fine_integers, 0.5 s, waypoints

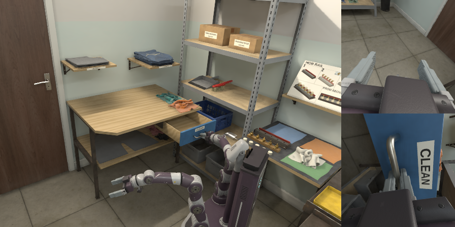R 369 -401 697, 90 -30 -30, 29 -10 95, 12. L 497 514 718, 73 57 -37, 62 -79 1, 92. Base. Camera -323 1286 1744, 46 -77 -43, -84 -54 6
36854,-40098,69699,15972,11492,8428,1185,49676,51353,71835,-22054,-7728,-15059,9219,0,0,0

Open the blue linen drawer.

36219,-39812,69578,16144,11414,8388,2683,49685,51351,71833,-22059,-7720,-15055,9219,5,1,0
